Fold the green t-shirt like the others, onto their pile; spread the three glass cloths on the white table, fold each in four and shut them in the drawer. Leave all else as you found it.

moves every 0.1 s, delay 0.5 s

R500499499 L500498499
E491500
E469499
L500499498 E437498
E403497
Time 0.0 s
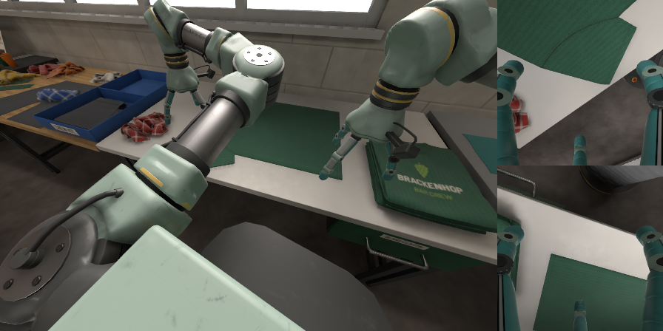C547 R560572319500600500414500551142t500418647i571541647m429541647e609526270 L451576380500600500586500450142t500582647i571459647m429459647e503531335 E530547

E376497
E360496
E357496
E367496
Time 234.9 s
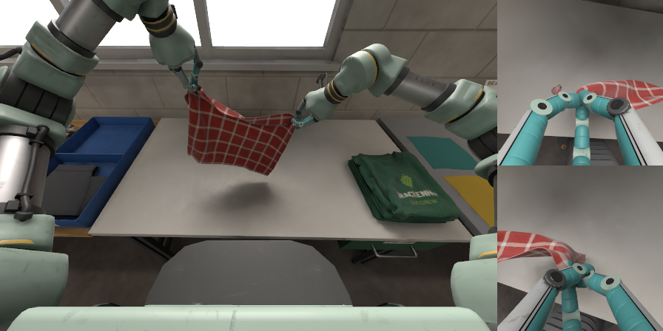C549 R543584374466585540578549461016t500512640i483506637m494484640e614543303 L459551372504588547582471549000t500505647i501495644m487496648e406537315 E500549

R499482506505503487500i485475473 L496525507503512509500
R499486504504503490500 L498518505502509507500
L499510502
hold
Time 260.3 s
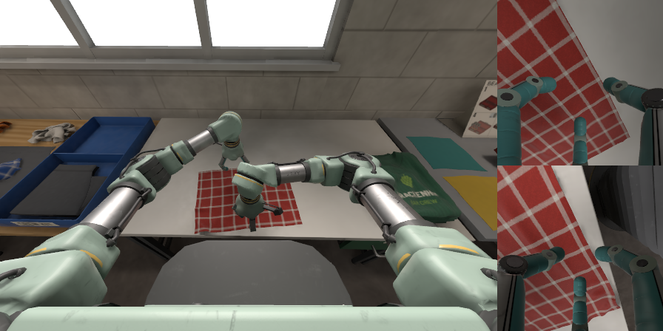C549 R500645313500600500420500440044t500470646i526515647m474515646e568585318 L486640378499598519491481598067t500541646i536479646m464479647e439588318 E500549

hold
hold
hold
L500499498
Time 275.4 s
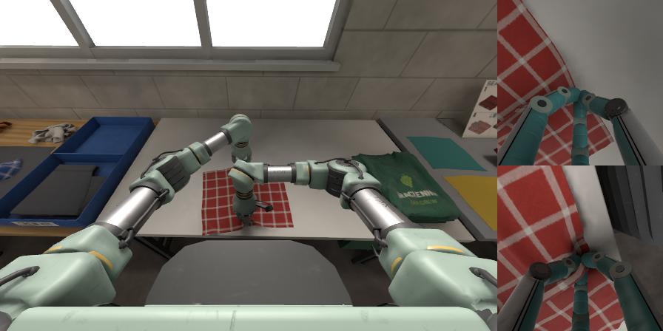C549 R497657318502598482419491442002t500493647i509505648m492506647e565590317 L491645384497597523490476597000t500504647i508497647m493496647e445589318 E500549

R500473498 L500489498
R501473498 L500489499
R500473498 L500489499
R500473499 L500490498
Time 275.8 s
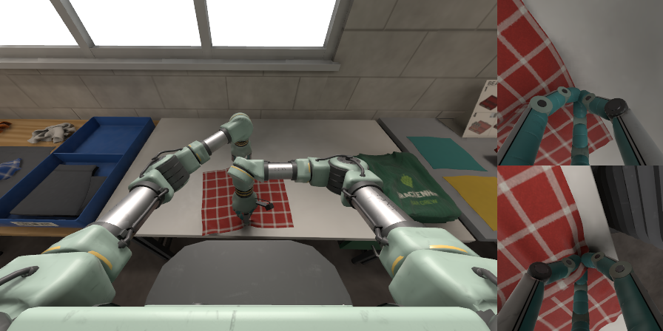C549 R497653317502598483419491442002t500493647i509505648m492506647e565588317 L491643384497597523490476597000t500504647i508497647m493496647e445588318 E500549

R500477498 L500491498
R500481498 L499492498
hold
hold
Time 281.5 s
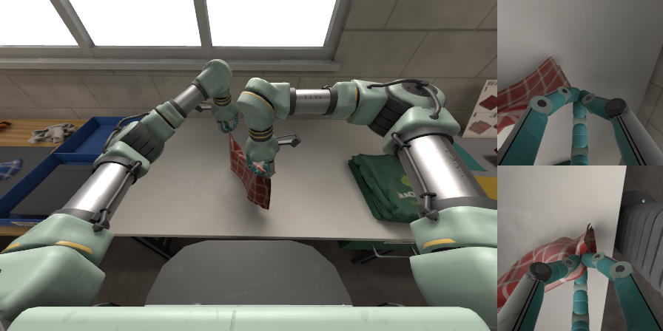C549 R513603335512599501454506412003t500493647i509505648m492506648e575542323 L478603391501596529447476582000t500504647i508497647m493495647e433567323 E500549

R515496531506482497500 L488495498502483494500
R514496531506482498500 L489495498503484494500m521513485e493505498
R513495532506482498500 L490495498503484494500
R513495532506482498500 L490496498502483494500
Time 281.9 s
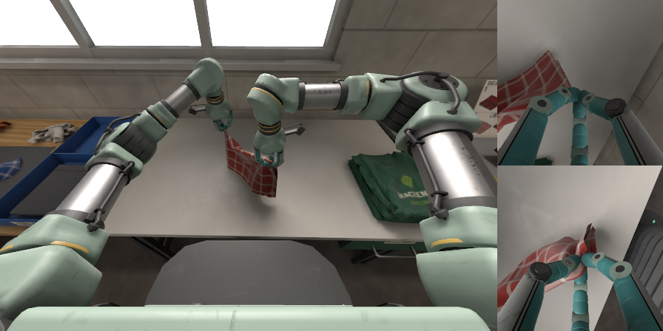C549 R519602344513599510472513405003t500493647i509505648m492506648e579539321 L473602393502595531431479569000t500504647i508497647m493495647e428567322 E500549

R512495533506482498500 L492495498502483494500
R511496534507482498500 L493495497502483494500
R510496534507483498500 L494495496502484494500
R509496534507483498500 L495496495502484494500
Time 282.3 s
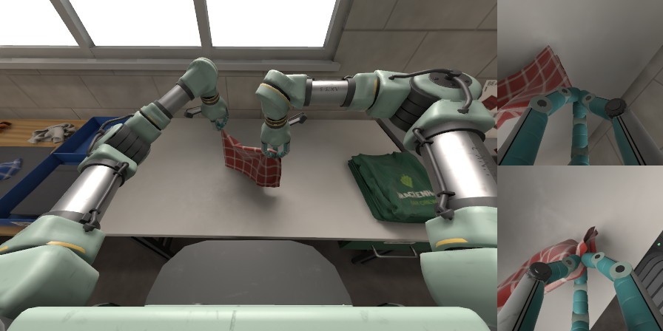C549 R523601355512597519492520402003t500493647i509505648m491506648e582538320 L469601393503594534418483555000t500504647i508497647m493495647e424568322 E500549

R508496534506482498500 L496496495502483494500
R507496535506482498500 L497496495502483494500
R506496536506482498500 L498495495502483494500
R505495535506483498500 L499495495503484494500
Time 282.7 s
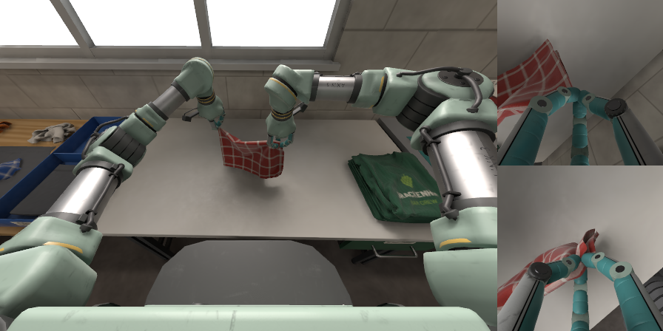C549 R527600366510596527512526404003t500493647i509505648m491506648e585537319 L466600393502593537408487538000t500504647i508497647m493495647e421568321 E500549

R503495530506485498500 L500495495502486495500
R502496523505488498500 L500496495502489496500
R501497513 L500497496501493497500
R501498506
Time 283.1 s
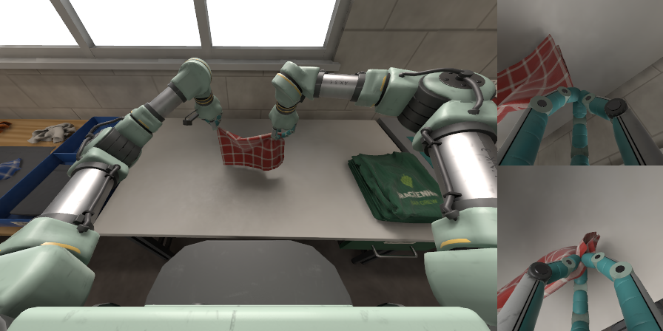C549 R530599378506593535532532411003t500493647i509505648m491506648e586538319 L465600392501592539402493519000t500504647i508497647m493495647e419569320 E500549

R501498501501499500500
R500499499
hold
hold
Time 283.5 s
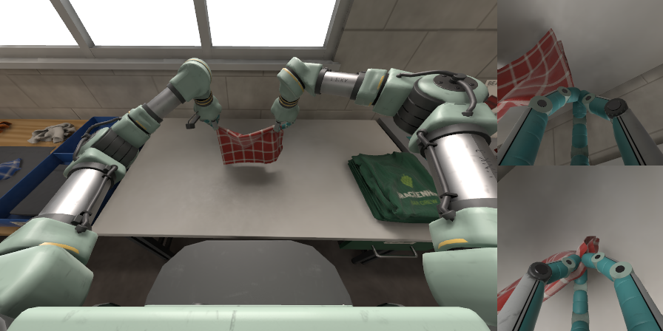C549 R531598389501591541547536419003t500493647i509506648m491506648e585539319 L465599391500591542400499503000t500503647i508497647m493495647e417568319 E500549

hold
R500500500500503502500 L499500500
R501502502500507504500 L499502502
R502505505500512506500 L498505505
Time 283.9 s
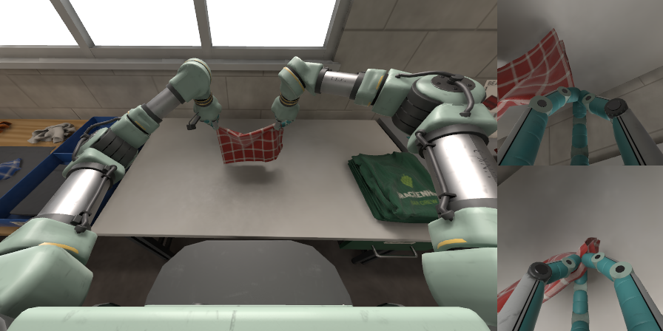C549 R531598391500591542550537421003t500493647i509506648m491506648e585539319 L465598391500591542400500500000t500503647i508497647m493495647e417568319 E500549

R502507506501516508500 L498507506501500500500
R502509506501519509500 L498509506
R502510505501520510500 L498510505
R502510503501521510500 L499510503501500500500
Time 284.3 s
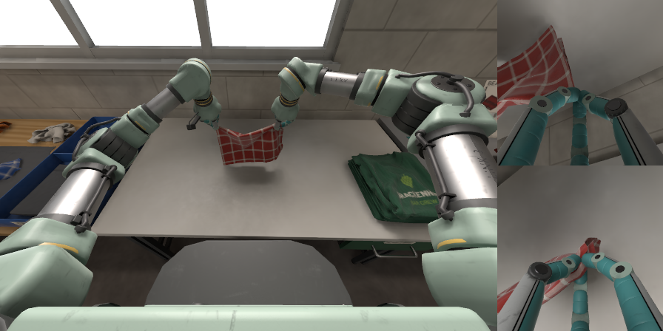C549 R531598391500591542549537421003t500493647i509506648m491506648e585540319 L465598391500591542400500500000t500503647i508497647m493495647e417569319 E500549

R502510502501520509500 L499510501
R501513499501518508500 L499513499
R501517496501514507500 L499517496501500500500
R500523489501509505500 L499522489
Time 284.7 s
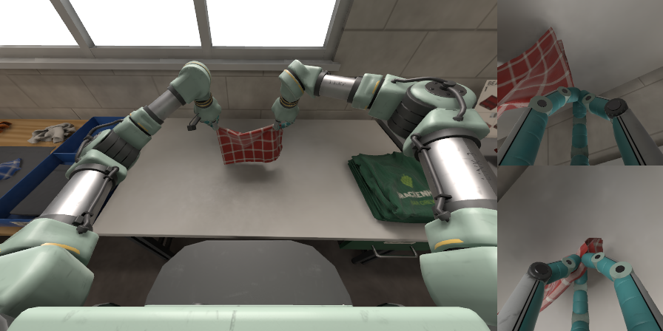C549 R532601393500590543533540415003t500493647i509505648m491506648e584543320 L464601393500591542400500500000t500503647i508497647m493495647e418570319 E500549

R500526483 L500526483
R500528478500502501500 L500528478
R500528475 L500528475
R500528473499500500500 L500527473499500500500
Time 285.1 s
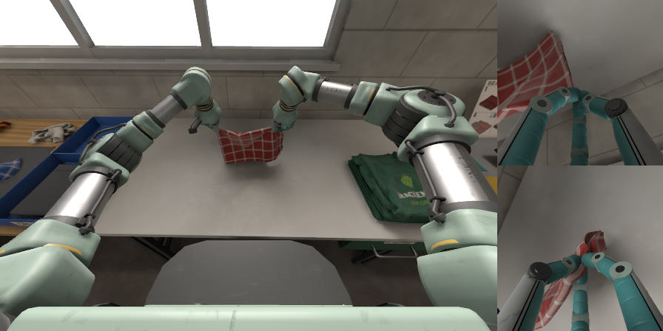C549 R532605394500590544507543410003t500493647i509505648m492506648e584548320 L463606394500590543400500500000t500503647i508497647m493495647e418574318 E500549

R500527472 L500526472
R500526471 L500525471
R500525471499500500500 L500525471
R500524470 L500525470e491522486
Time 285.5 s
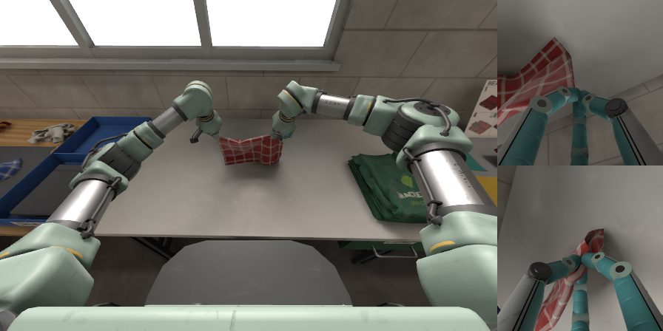C549 R532613390500590544500544410003t500493647i509505648m492506648e587553319 L463613390500590544400500500000t500503647i508497647m493495647e415578316 E500549

R500524470 L500524470
R500523470 L500524470499500500500
R500523470499500500500 L500523470
R500522469 L501523469
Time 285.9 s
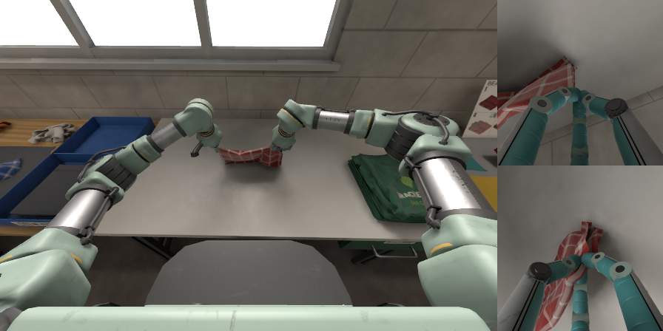C549 R532622382500590544500544410003t500493647i509505648m492506648e591558318 L463622382500590543400500500000t500503647i508497647m493495647e411585312 E500549

R500523469 L500522469
R501523469 L500522468
R500522469499500500500 L500522468499500500500
R500522468 L500522468
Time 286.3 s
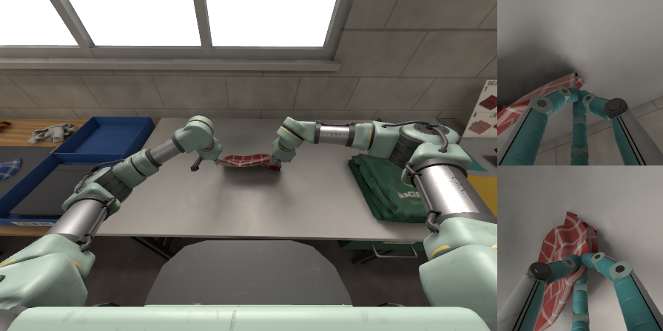C549 R532630373500590543500543410003t500493647i509505648m492506648e594562316 L463630373500590543400500500000t500503647i508497647m493495647e407591307 E500549

R500522468 L500522468
R500522468 L500522468499500500500
R500521468499500500500 L500520468
R500519466e500507498 L500519467499500500500
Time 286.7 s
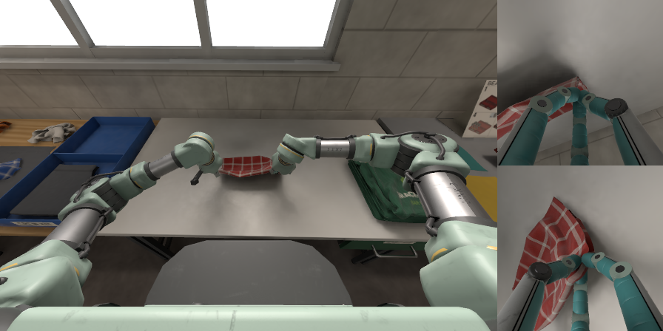C549 R532638363500591542500542409003t500493647i509505648m492506648e596567314 L463638363500591542400500500000t500503647i508497647m493495647e404596303 E500549

R499517465e496494504 L500517466499500500500
R499513464499500500500e491481510 L501514465499500500500
R499511463498500500500e484471515 L500511463498500500500
R500508463497500500500e475463519 L500509462498500500500
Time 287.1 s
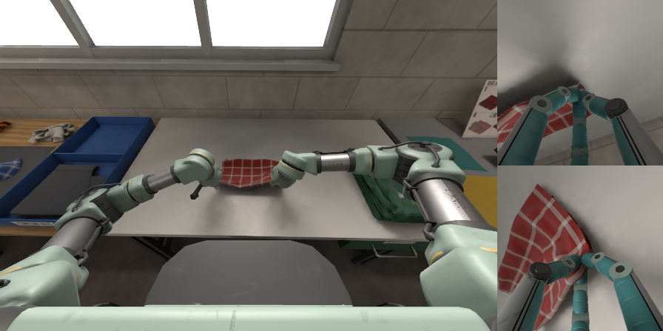C549 R532646354500591542500542409003t500493647i509505648m492506648e598572312 L463646354500591542400500500000t500503647i508497647m493495647e401601297 E500549

R500507463497500500500e465454523 L500507463497500500500
R499505467497500500500t500513493i482490489m517489489e452448525 L500505467
R501502474e443447522 L500502474498500500500
R503500484498501499500e456460515 L500500483
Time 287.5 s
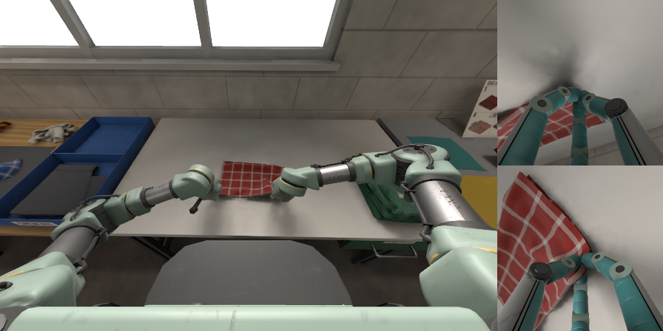C549 R532652343500591541500541409003t500493647i509505648m492506648e597572313 L464652343500591541400500500000t500503647i508497647m493495647e399605292 E500549

Rt500515491i479488486m519488487e474475508
R503499496t500514492i481489488m518489488
Rt500512494i483491490m516490491
hold
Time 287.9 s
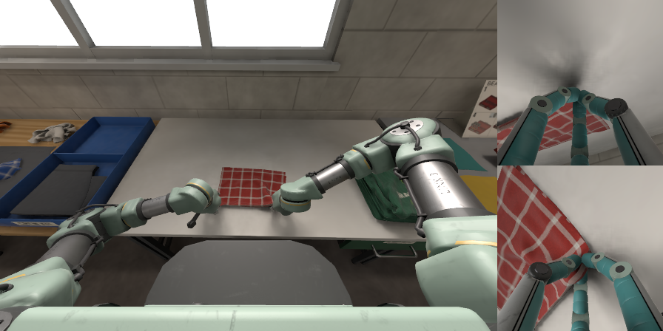C549 R532655331499592539501539408003t500493647i509505648m492506648e587559320 L464655332500592538400500500000t500503647i508497647m493495647e397608288 E500549

hold
Rt500510494i485491491m514491491 Lt500485490i480509486m519512486
Rt500500497i495497495m504497495e508506498 Lt500498496i492503493m507505493
R501498498t500486499i509505498m490505498 Lt500516499i508493498m490495498
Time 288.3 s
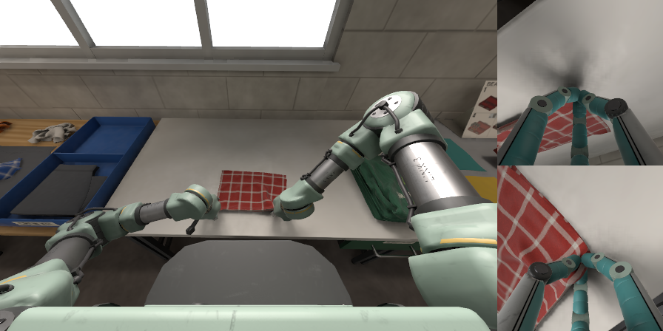C549 R533656328500593537500537407003t500493647i509505648m492506648e576549323 L464656328500593538400500500000t500503647i508497647m493495647e397609287 E500549

R502499498t500480500i515510499m484509499 Lt500522500i516488500m482491500
Rt500480501i517511500m483510501 Lt500521501i517488501m482490501
Rt500490500i511506500m490506500 Lt500513500i512493501m488493501
Ri504502500m496502500 Lt500505500i505497500
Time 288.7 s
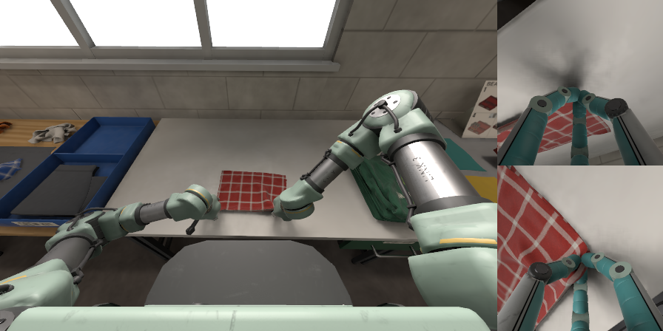C549 R532656328500593537500537407003t500493647i509505648m492506648e576549323 L464656328500593537400500500000t500504647i508497647m493495647e397609287 E500549

hold
hold
R500499498e492494502 L500498498
Re485489503
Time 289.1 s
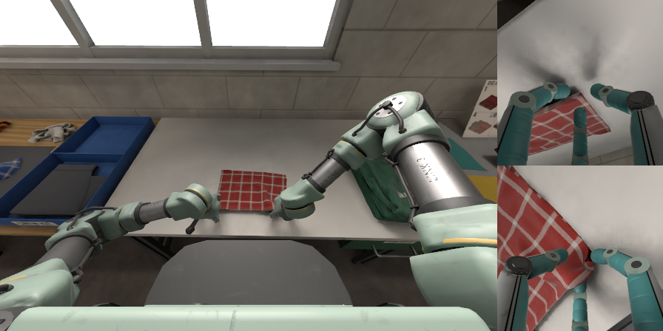C549 R533655327500593537500537407038t500472647i523513647m477513647e578549323 L464655328500593537400500500035t500525647i522487646m478487646e396608287 E500549

R500498498 L499497498
R500498498 L499498498
R501497497 L499497498
L500497498
R502498497 L500497498
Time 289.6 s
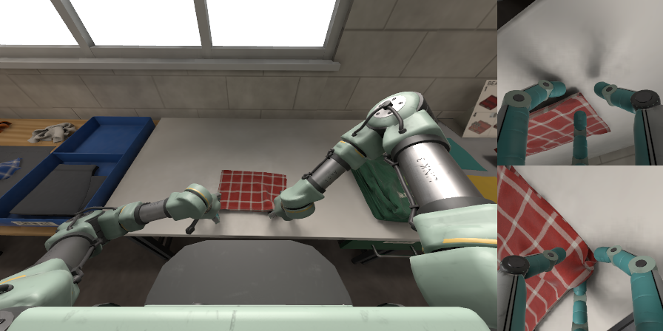C549 R533655327500593537500537407041t500471646i525514646m475514646e577549323 L464655328500593537400500500042t500529647i525486646m475486646e396608287 E500549

L500497498
R501498498
R501498498 L499498498
L499498498
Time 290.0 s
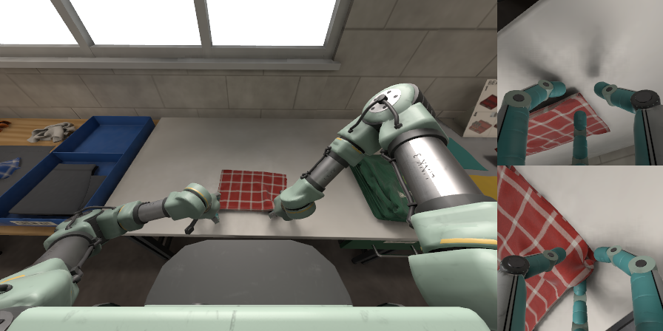C549 R533654327500593537500537407041t500471646i525514646m475514646e574546324 L463654327500593537400500500042t500529647i525485646m475486646e396608287 E500549

R501498498
hold
hold
hold
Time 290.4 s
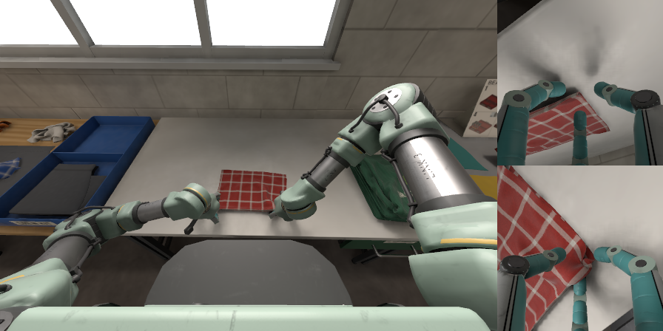C549 R533654327500593537500537407041t500471646i525514646m475514646e574546324 L463653327500593537400500500042t500529647i525485646m475486646e396608287 E500549

R500499499
R500499498499500500500
R501499492497500500500e507504498 L498498496498501500500
R502499485494500500500e514506497 L495497493495503501500
R505499480489500500500e525507494 L490495492491506502500
R507497479485500501500e527503492 L486491493487509503500
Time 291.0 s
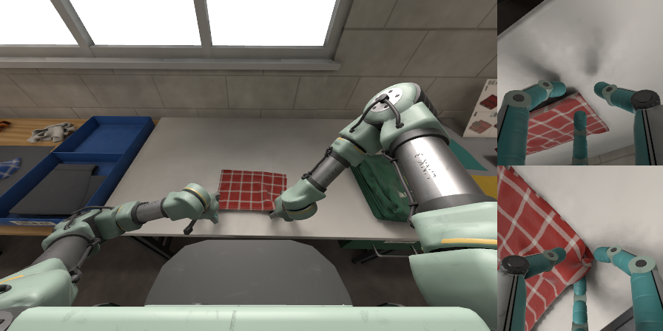C549 R533653326500593537500537407041t500471646i525514646m475514646e575546324 L463653327500593537400500500042t500529647i525485646m475486646e395607287 E500549

R507495483484502501500e529501491 L485488496487512503500
R506490491486505501500e529501490 L487485499489516504500
R506484497489507501500e529499489 L490481501491518503500
R506477499490508501500e529496488 L491477503492520503500
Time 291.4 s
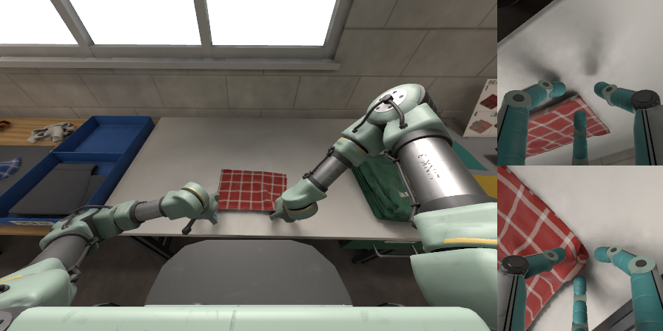C549 R534653324501594533500533406041t500471646i525514646m475514646e576546323 L462653325500594535400500502042t500529647i525485646m475485646e395607287 E500549

R507472500490508501500e526490488 L492473505493520503500
R507469500490508501500e526491487 L492471506493520504500
R506470500491508501500 L494472508493520504500
R506472500492508501500 L496474508493520503500
